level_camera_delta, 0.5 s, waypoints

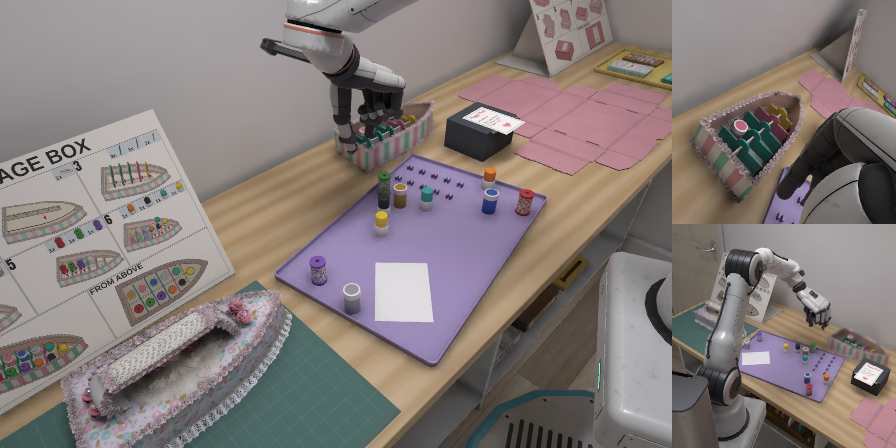R 25 444 808, 1 100 5, 59 -4 80, 22, tips 21 36 176, 22 97 178, 9 61 105, -14 57 94, -30 56 84. Base. Camera 570, -3 64 77, 100 5 0

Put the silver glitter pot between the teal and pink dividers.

R483523309498500499501t500500500i500499500m500500500r500500500l500500500
